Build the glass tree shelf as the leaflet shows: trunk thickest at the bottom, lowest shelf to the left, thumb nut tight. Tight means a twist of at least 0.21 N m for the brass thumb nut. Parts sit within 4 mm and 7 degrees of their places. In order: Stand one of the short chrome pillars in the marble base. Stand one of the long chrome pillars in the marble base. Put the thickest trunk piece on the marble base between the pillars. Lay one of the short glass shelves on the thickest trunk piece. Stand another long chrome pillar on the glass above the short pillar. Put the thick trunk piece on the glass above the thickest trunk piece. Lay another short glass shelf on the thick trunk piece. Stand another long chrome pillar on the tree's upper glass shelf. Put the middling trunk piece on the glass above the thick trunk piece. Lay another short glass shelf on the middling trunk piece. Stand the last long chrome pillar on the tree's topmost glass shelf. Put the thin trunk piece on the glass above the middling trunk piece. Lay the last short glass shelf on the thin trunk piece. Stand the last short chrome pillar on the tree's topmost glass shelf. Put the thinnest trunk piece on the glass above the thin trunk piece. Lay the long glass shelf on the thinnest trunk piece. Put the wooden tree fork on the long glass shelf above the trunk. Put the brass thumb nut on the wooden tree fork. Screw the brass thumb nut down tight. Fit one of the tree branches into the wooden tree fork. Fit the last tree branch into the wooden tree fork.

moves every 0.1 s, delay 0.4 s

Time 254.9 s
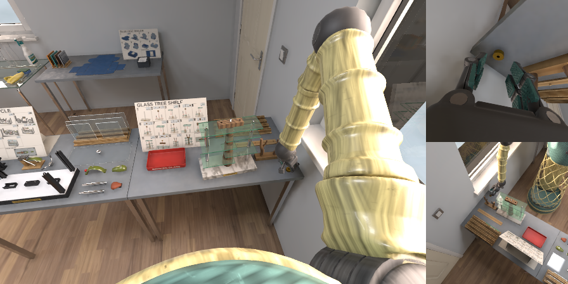C545 R603706414541585534436501576051e576537376 E477545

R504509504
R509519508501499500500
R512526510
R513525510500499500500
R509518507
R504509504
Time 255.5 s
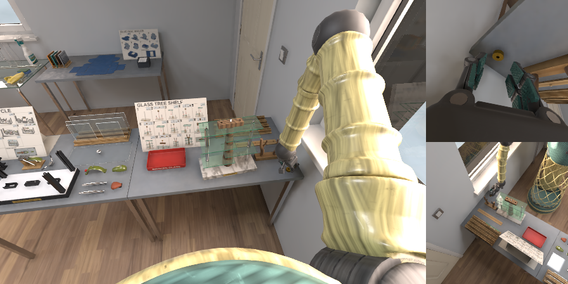C545 R604708415541585534435500576051e577539377 E477545

R501503501
hold
hold
R500500500500500500460
